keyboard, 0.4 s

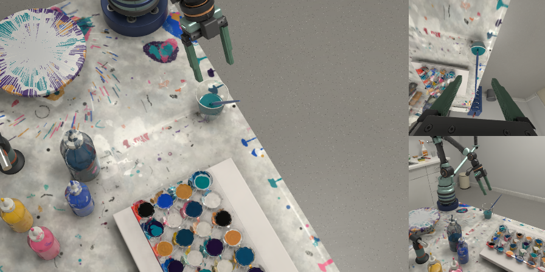R 63 1114 667, 25 89 -38, 83 0 56, 70. Camera 1321, 3 91 41, 100 -4 0

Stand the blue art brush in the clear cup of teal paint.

esc
